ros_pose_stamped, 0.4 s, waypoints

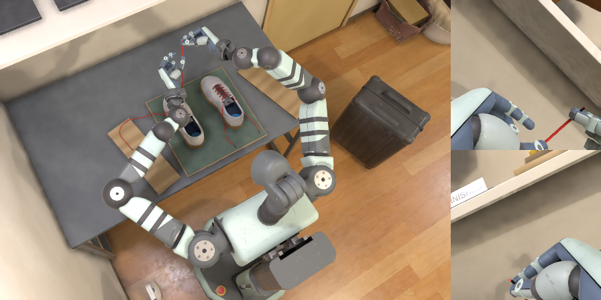R 634 -39 1245, 39 88 -26, 91 -41 0, 0, tips 10 35 106, 14 43 105, 5 37 57, -8 35 50. L 625 -10 1192, 53 -84 13, -85 -53 0, 9, tips 13 -24 104, 13 -55 105, 6 -37 62, -8 -34 56. Base. Camera -30 280 2260, 27 -23 -94, -51 -86 6
right_pose: {position: {x: 0.6336, y: -0.0387, z: 1.2452}, orientation: {x: -0.667, y: -0.431, z: -0.510, w: 0.331}}
right_gripper: {position: 0.0000}
right_thumb: {thumb_x: 0.0103, thumb_y: 0.0351, thumb_z: 0.1055}
right_index: {index_x: 0.0140, index_y: 0.0428, index_z: 0.1054}
right_middle: {middle_x: 0.0050, middle_y: 0.0373, middle_z: 0.0566}
right_ring: {ring_x: -0.0085, ring_y: 0.0347, ring_z: 0.0502}
left_pose: {position: {x: 0.6251, y: -0.0097, z: 1.1919}, orientation: {x: 0.577, y: -0.320, z: 0.658, w: 0.364}}
left_gripper: {position: 0.0091}
left_thumb: {thumb_x: 0.0126, thumb_y: -0.0241, thumb_z: 0.1044}
left_index: {index_x: 0.0127, index_y: -0.0545, index_z: 0.1051}
left_middle: {middle_x: 0.0056, middle_y: -0.0370, middle_z: 0.0622}
left_ring: {ring_x: -0.0083, ring_y: -0.0335, ring_z: 0.0555}
base: {forward: 0.0000, left: 0.0000, turn_left: 0.000}

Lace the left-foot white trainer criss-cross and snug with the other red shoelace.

right_pose: {position: {x: 0.6339, y: -0.0394, z: 1.2450}, orientation: {x: -0.667, y: -0.431, z: -0.510, w: 0.331}}
right_thumb: {thumb_x: 0.0129, thumb_y: 0.0456, thumb_z: 0.1026}
right_index: {index_x: 0.0153, index_y: 0.0341, index_z: 0.1024}
right_middle: {middle_x: 0.0050, middle_y: 0.0374, middle_z: 0.0562}
right_ring: {ring_x: -0.0085, ring_y: 0.0351, ring_z: 0.0499}
left_pose: {position: {x: 0.6337, y: -0.0355, z: 1.1953}, orientation: {x: 0.577, y: -0.320, z: 0.658, w: 0.363}}
left_gripper: {position: 0.0093}
left_thumb: {thumb_x: 0.0124, thumb_y: -0.0240, thumb_z: 0.1040}
left_index: {index_x: 0.0127, index_y: -0.0548, index_z: 0.1047}
left_ring: {ring_x: -0.0083, ring_y: -0.0335, ring_z: 0.0556}
